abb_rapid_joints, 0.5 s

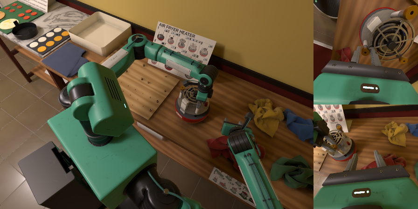R joints 70 69 -69 132 55 -51 40, 567 -216 1101, 69 42 -59, 52 -85 0, 52. L joints 93 15 -91 91 92 -90 -163, 573 -21 1044, 0 1 -100, 86 51 1, 31. Torso joints 674. Base. Camera -10 -323 1887, 40 43 -81, 74 -67 1
T_ROB_R: MoveAbsJ [70.0,68.7,-69.0,131.6,54.6,-50.9,39.7], vmax, fine, tool0;
T_ROB_R: g_MoveTo 51.9;
T_ROB_L: MoveAbsJ [92.9,14.8,-90.6,91.1,92.4,-90.4,-163.4], vmax, fine, tool0;
T_ROB_L: g_MoveTo 31.2;
Set_torso [674.2];
Set_base [0.0,0.0,0.0];

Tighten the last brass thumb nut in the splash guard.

T_ROB_R: MoveAbsJ [69.9,68.7,-69.1,131.6,54.4,-50.8,39.8], vmax, fine, tool0;
T_ROB_L: MoveAbsJ [92.9,14.6,-90.7,90.9,92.5,-90.5,-117.0], vmax, fine, tool0;
Set_torso [675.7];
Set_base [0.0,0.2,0.0];
